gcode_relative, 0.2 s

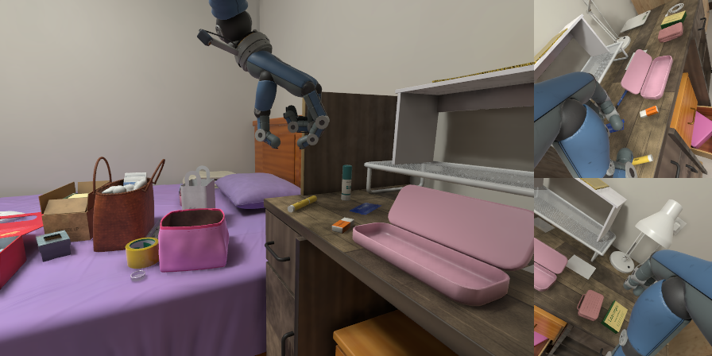R 597 65 1029, 0 0 -100, 100 0 0, 154, tips 26 -17 196, 37 167 199, 7 168 200, -22 168 194. L 665 661 905, 5 4 -100, -71 71 0, 23, tips 29 -39 177, 31 -106 179, 11 -70 120, -18 -64 107. Camera 403 134 941, 36 92 -18, 93 -36 -1

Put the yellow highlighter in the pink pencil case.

T1 G91 G1 X0.0 Y0.1 Z0.0
T2 G91 G1 X16.0 Y6.8 Z-28.7 A0.4 B0.0 C-5.1 S18.9
T2 M100 (thumb) 0.0 5.1 3.9
T2 M100 (index) 1.1 4.1 -1.9
T2 M100 (middle) 0.0 0.1 -2.0
T2 M100 (ring) -0.1 0.0 -2.5
